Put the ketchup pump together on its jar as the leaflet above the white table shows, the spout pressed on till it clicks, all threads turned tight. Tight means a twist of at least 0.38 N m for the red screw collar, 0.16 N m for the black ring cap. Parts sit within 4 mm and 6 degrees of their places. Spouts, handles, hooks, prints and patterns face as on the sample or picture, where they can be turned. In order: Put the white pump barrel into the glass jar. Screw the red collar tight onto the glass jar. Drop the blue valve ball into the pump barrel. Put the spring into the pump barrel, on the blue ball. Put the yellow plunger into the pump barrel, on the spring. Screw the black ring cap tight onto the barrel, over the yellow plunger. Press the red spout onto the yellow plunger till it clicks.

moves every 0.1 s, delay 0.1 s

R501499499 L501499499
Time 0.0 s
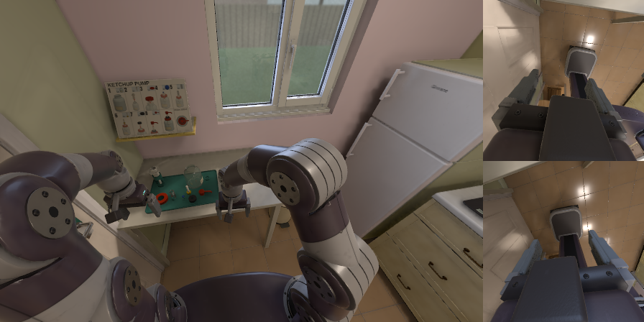C543 R493654328501600500599499510094e524548287 L417630316500600501599500511094e445540262

R501497499 L501497499
R501491499e500492500 L501491499e500492500
R501484499e499483501 L501483499e500483500
R501477499e500478500 L501477499e500478500
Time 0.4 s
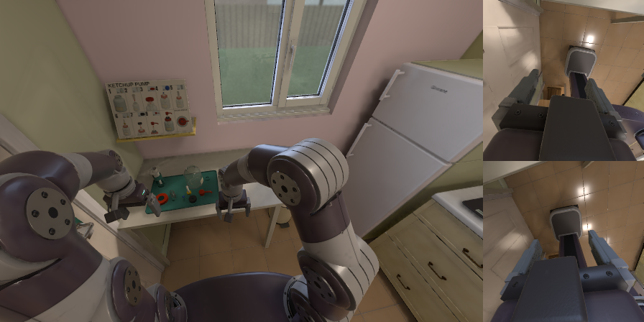C543 R493653328501600500599499510094e524548287 L417629316500600501599500511094e445540261

R501473499e502477497 L501473499e501478497
R501473499e502477498 L501473499e501478498
R501475499e500477500 L501475499e500477499
R501478499e499478501 L501478499e500478500
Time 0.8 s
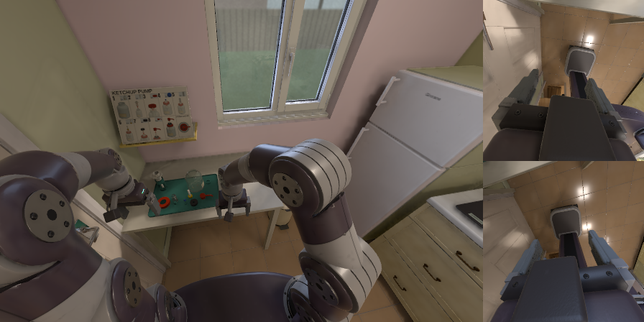C543 R493652328501600500599499510094e525548287 L417628316500600501599500511094e445540261

R500478500e500478500 L501477499e500478499
R500477499e500478500 L501477499e500478499
R501478499e499478501 L501478499e499478501
R501483499e498479503 L501483499e499479503
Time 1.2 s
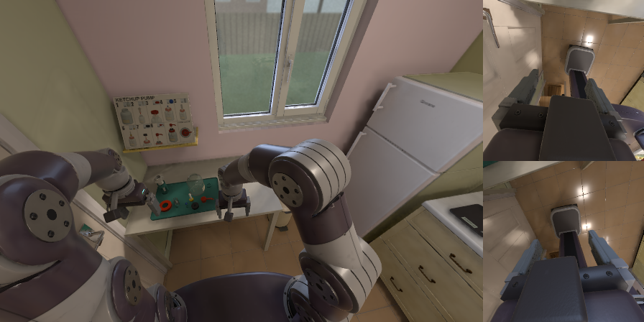C543 R493652328501600500599499510094e524548287 L417628316500600501599500511094e445540261

R501491499e498487503 L501490499e499486503
hold
hold
hold
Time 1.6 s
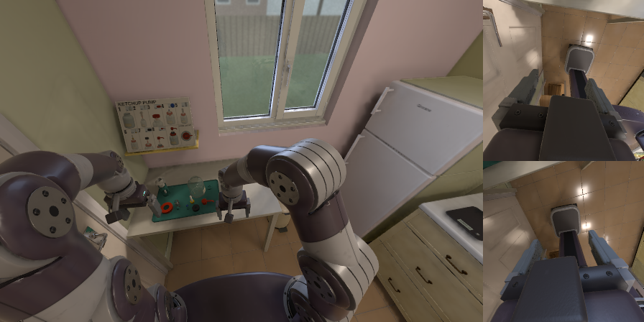C543 R493654328501600500599499510094e524549287 L417630316500600500599500511094e445540262

hold
hold
B503502500
B511507500
B522515500
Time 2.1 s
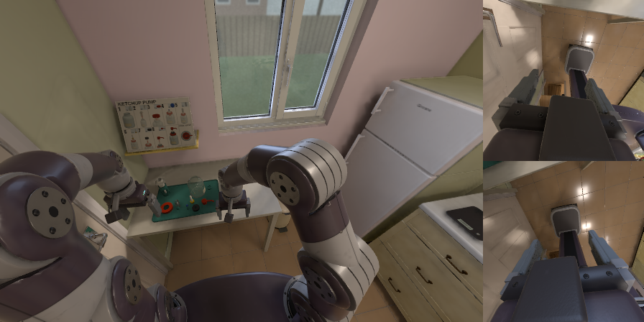C543 R493654328501600500599499510094e524549288 L417630316500600501599500511094e445540262

B532522500
B540528500
B547532500
B552535500
